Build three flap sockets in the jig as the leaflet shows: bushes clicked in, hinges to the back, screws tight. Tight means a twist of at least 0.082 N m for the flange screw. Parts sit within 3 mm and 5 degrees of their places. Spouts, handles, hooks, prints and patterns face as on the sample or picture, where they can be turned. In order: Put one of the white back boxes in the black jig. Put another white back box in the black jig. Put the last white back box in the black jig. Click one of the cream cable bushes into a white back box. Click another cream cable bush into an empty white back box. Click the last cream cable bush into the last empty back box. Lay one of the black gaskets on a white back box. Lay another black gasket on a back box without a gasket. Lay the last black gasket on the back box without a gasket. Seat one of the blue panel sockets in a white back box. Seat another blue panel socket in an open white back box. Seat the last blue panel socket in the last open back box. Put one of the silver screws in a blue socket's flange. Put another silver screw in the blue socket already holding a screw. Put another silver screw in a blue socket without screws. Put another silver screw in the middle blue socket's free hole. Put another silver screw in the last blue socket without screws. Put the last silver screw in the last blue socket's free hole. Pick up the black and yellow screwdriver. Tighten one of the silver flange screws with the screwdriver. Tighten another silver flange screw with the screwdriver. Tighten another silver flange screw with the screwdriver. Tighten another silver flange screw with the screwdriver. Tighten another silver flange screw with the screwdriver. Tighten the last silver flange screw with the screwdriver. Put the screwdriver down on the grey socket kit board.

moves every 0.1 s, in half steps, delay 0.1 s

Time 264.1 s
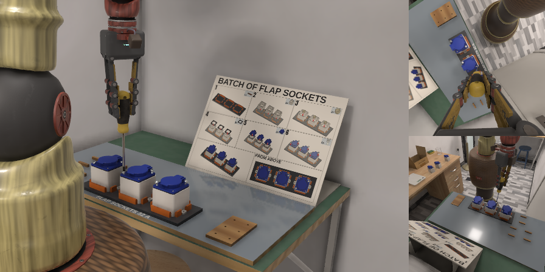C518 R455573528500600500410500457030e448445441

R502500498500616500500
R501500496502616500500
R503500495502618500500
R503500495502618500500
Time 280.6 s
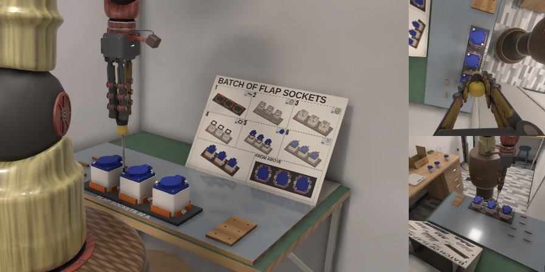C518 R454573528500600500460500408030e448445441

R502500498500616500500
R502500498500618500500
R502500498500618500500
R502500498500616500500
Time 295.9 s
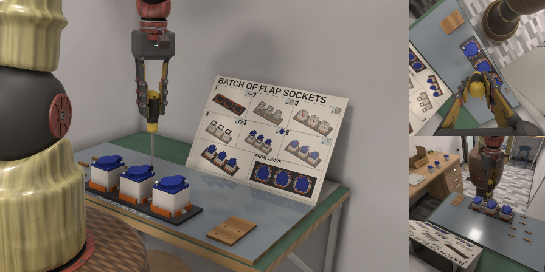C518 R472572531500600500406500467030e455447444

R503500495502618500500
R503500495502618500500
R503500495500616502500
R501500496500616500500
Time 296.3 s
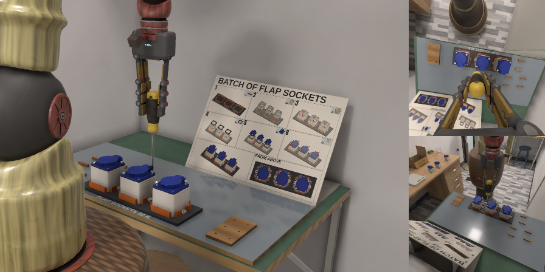C518 R472572531500600500411500546030e455447444

R501500496500618500500
R501500496500618500500
R501500494500618500500
R501500494502616500500
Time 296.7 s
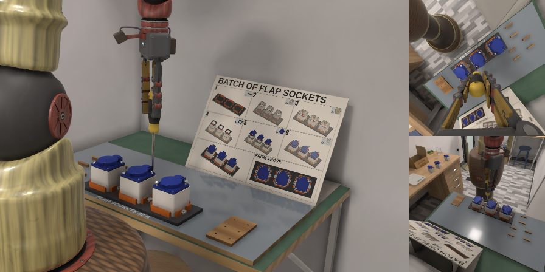C518 R472573531500600500472500596030e455447444

R501500494502616500500
R501500494500618500500
R501502496500618502500
R501502496500618500500
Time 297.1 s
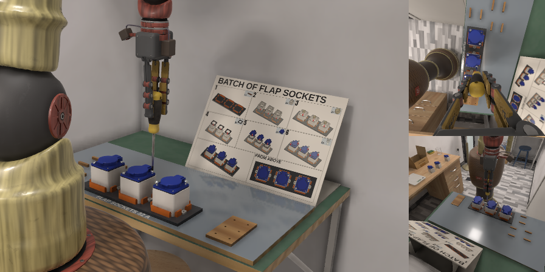C518 R473573531500600500550500587030e455447444

R499500494500592500500
R499500494502550500500
hold
hold
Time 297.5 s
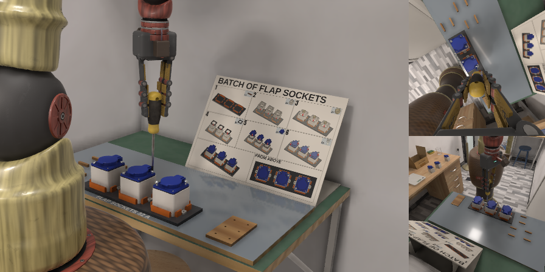C518 R472573531500600500586500551030e455447444

hold
R500494498
R500488498500494500500
R502488498500456500500
R502490498500414500500
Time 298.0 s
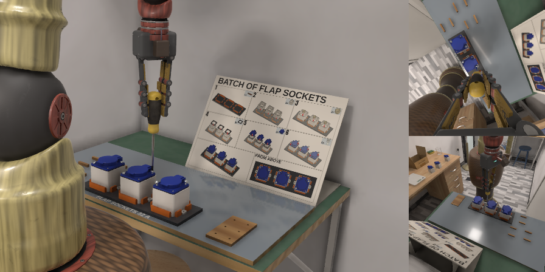C518 R472572531500600500586500552030e455447443

R502496498500390500500
R500496498500386500500
R500496498500386500500
R500496498500386500500
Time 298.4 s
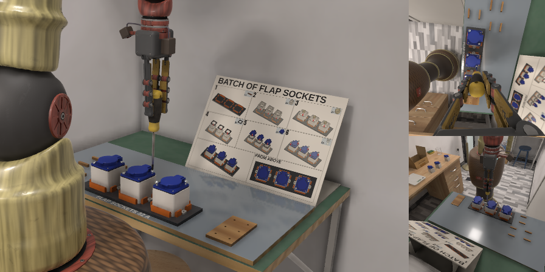C518 R473572531500600500534500594030e455447443

R500496498500384500500
R500496498500384500500
R500496498500386500500
R500496498500386500500
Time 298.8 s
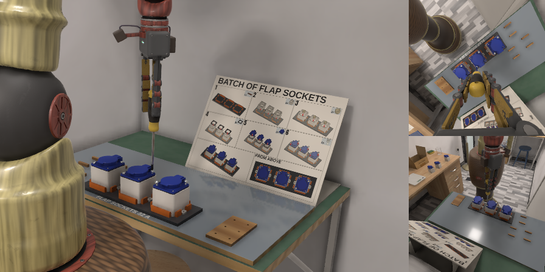C518 R472572531500600500455500589030e455447443

R500496498500384500500
R497496496500384500500
R497496496500386500500
R499496496500386500500
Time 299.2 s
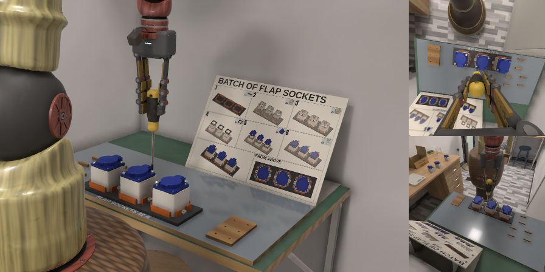C518 R472572531500600500404500530030e455447443

R499496496500384500500
R499496496500384500500
R499496494500384500500
R501496494500386500500
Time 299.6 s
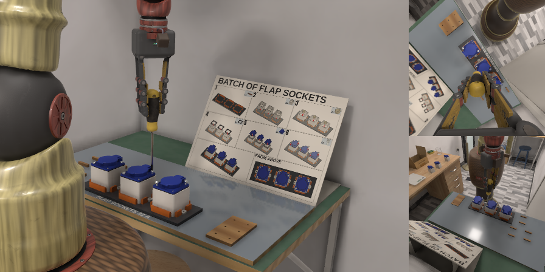C518 R472572531500600500413500451030e455447443

R501496494500386500500
R501496496500386500500
R501496496500384500500
R501496496500384500500
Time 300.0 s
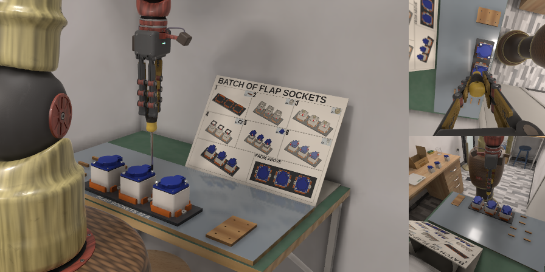C518 R472572531500600500474500403030e455447443

R501496496500384500500
R501496496500392500500
R501502496502430500500
R501506496502478502500
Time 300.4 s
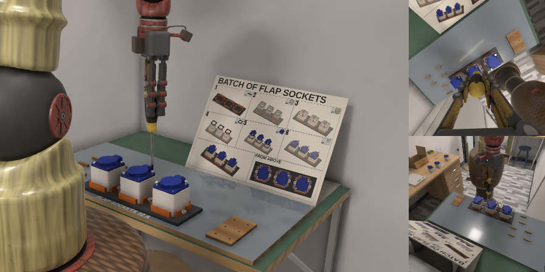C518 R472572530500600499551499414030e455447443

R501506496500540502500
R500502498500586500500
R500500498500612500500
R500500498500616500500
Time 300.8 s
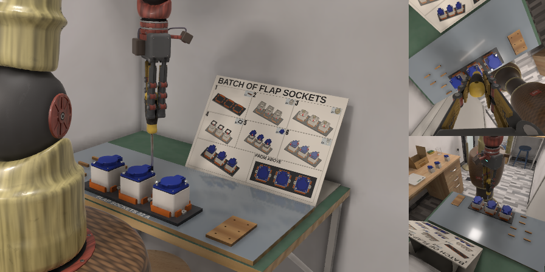C518 R472573530500600500537500407030e455447443

R500500498500616500500
R500500500500616500500
R500500500500618500500
R502500498500618500500
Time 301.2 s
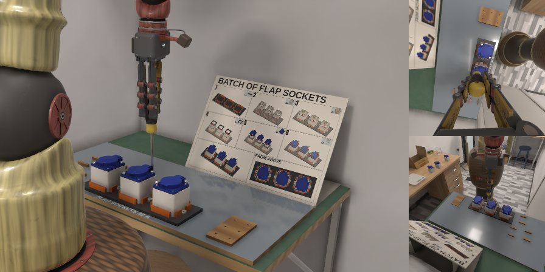C518 R471573531500600500459500409030e455447443

R502500498500616500500
R502500498500616500500
R502500498500616500500
R503500495500618500500
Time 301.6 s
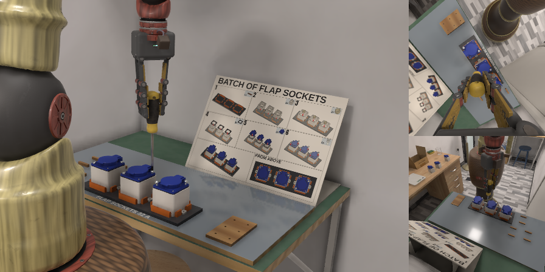C518 R472573531500600500406500467030e455447444

R503500495500618502500
R503502495500616502500
R501502496500616500500
R501502496500616500500
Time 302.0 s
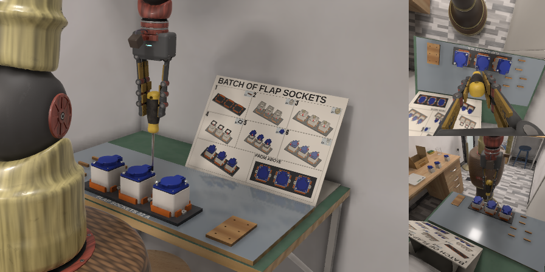C518 R472573531500600500411500546030e455447444

R501502496500618500500
R501502496500618500500
R501502494500618500500
R501502494502616500500
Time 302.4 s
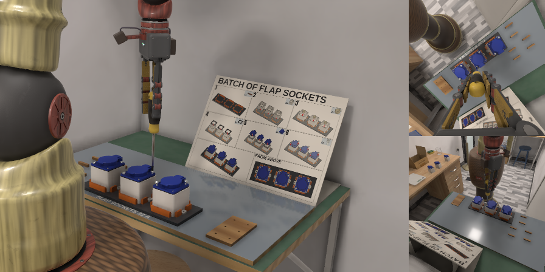C518 R472573531500600500472500596030e455448444

R501502494502616500500
R501502494500616500500
R501502494500618500500
R499502494500610500500
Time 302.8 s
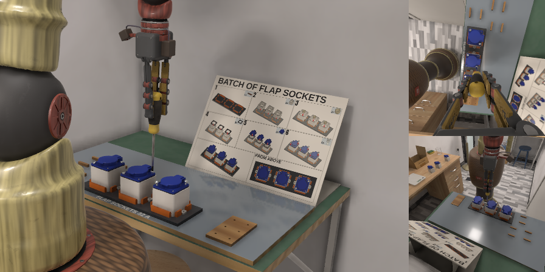C518 R473573531500600500550500587030e455447444

R499500494502572500500
R499500496502530500500
hold
hold
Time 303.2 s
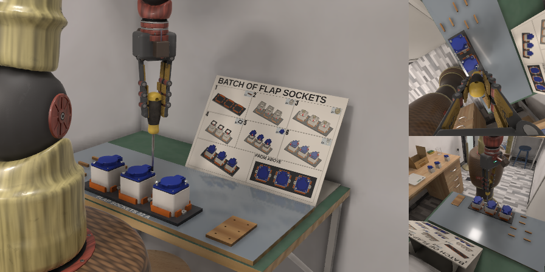C518 R472573531500600500586500551030e455447443

R501494496
R501488496500494500500
R502488498500456500500
R500490498500414500500
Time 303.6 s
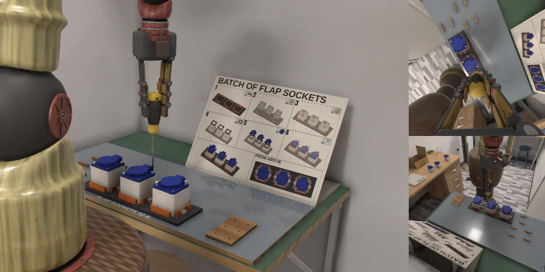C518 R472572531500600500586500552030e455447443

R500496498500390500500
R500496498500386500500
R502496500500384500500
R500496500500384500500
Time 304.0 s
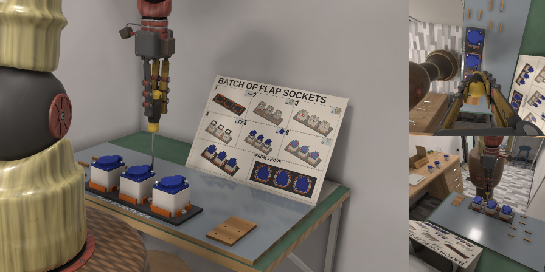C518 R472572531500600500534500594030e455447443

R500496498500386500500
R499496496500386500500
R499496496500384500500
R500496498500384500500
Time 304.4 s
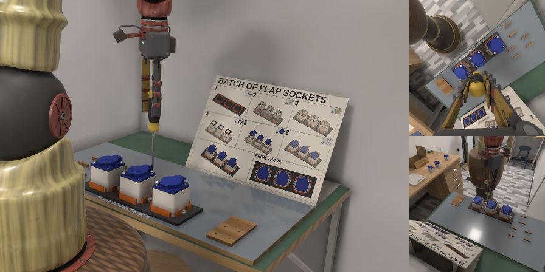C518 R472572531500600500456500590030e455447443

R500496498500386500500
R500496498500386500500
R497496496500384500500
R497496496500384500500
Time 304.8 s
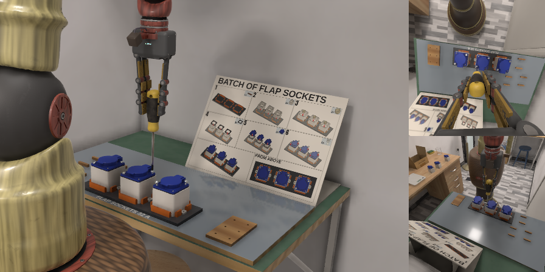C518 R472572531500600500405500530030e455447443

R499496494500386500500
R499496494500386500500
R501496494500384500500
R501496496500384500500
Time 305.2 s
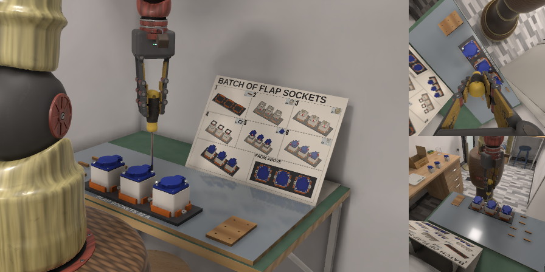C518 R472572531500600500412500452030e455447443

R501496496500384500500
R499496496500386500500
R501496496500386500500
R501496496500386500500
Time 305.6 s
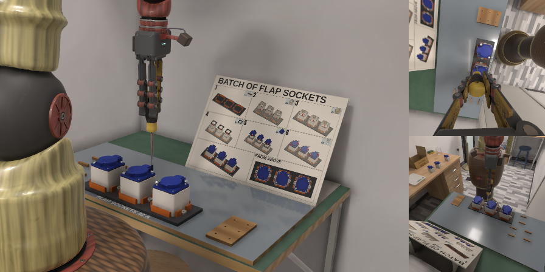C518 R472572531500600500475500403030e455447443

R501496496502384500500
R501496496502392500500
R501502496500430500500
R501506496500478500500
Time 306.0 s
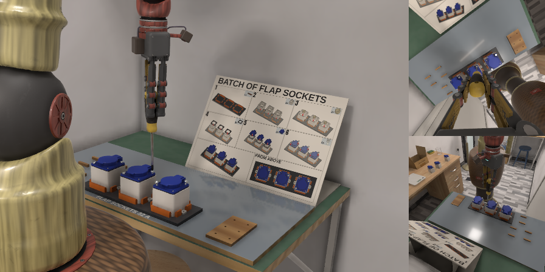C518 R472572530500600500551500414030e455447443

R502506498500540500500
R500502498500586500500
R500502498500610500500
R500500498500616500500
